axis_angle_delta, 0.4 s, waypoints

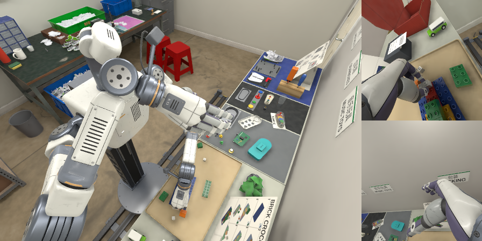R 485 6 724, 21 75 -62, 97 -24 4, 96, tips 15 -12 123, 21 106 124, 4 106 125, -13 107 122, -28 104 102. L 433 -81 41, 1 1 -100, -27 96 0, 3, tips 16 -33 124, 16 -59 125, 6 -45 63, -10 -43 56, -22 -42 51. Base. Camera 610 -297 1052, -37 53 -77, 82 57 0

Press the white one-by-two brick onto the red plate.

left position: -0.1 0.1 -0.9; rotation: 0.68 0.73 -0.08 0.2; gripper: 0.0; thumb: 0.2 -1.6 -0.5; index: 0.2 1.5 -0.6; middle: 0.0 0.0 0.0; ring: 0.0 0.0 0.0; little: 0.1 0.1 0.1
base: 0.0 0.0 0.0
